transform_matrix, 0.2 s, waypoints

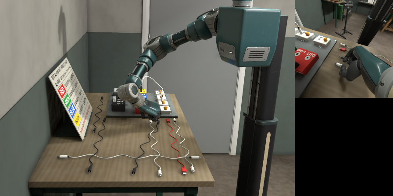R 334 -244 14, -12 -45 -88, -98 21 3, 2, tips 17 34 107, 18 59 108, 6 44 74, -9 40 66, -21 39 59. Base. Camera 774 1261 591, -26 -92 -29, -97 26 3
matrix: -0.170 -0.978 -0.124 0.334 -0.868 0.208 -0.450 -0.244 0.466 0.031 -0.884 0.014; gripper: 0.002; thumb: 0.017 0.034 0.107; index: 0.018 0.059 0.108; middle: 0.006 0.044 0.074; ring: -0.009 0.040 0.066; little: -0.021 0.039 0.059
base: 0.000 0.000 0.000

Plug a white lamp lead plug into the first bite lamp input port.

matrix: -0.165 -0.976 -0.141 0.330 -0.870 0.211 -0.446 -0.255 0.465 0.049 -0.884 -0.009; gripper: 0.000; thumb: 0.017 0.037 0.106; index: 0.019 0.056 0.109; middle: 0.007 0.044 0.074; ring: -0.010 0.041 0.065
base: 0.000 0.000 -0.001
